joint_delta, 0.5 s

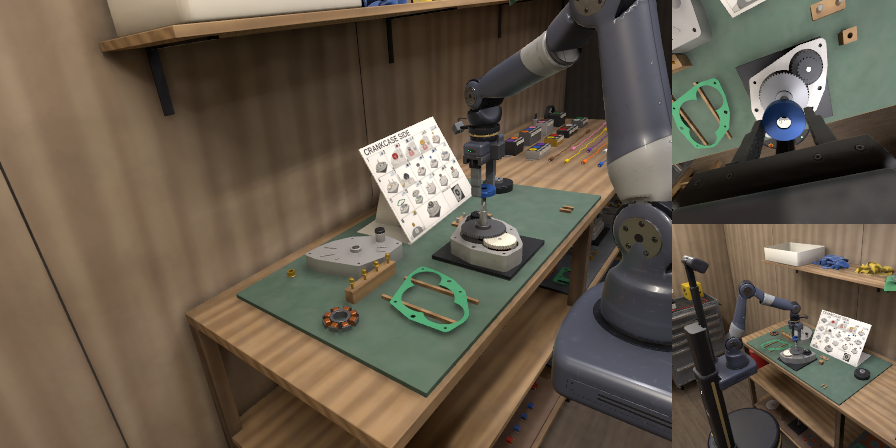R joints 26 26 88 0 65 -24, 445 -187 192, 0 0 -100, -3 -100 0, 58. Torso joints 529. Base. Camera -8 766 581, 66 -64 -40, -73 -67 -13

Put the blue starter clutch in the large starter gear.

R501533529500438499493
